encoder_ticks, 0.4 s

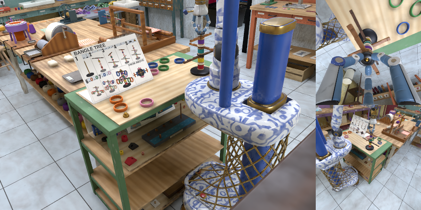R joints 43 10 12 102 -2 68 26, 407 -219 1127, 1 0 -100, 57 -82 1, 28, tips 0 -22 146, 16 7 147, -23 13 147. Torso joints 577. Base. Camera -629 960 1560, 67 -53 -51, -65 -76 -7
2539,2163,2190,3203,2020,2824,2339,28,0,-22,146,16,7,147,-23,13,147,577,0,0,2048

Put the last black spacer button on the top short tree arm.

2553,2170,2206,3223,2015,2798,2343,13,0,-14,143,5,2,141,-10,6,142,578,0,0,2048
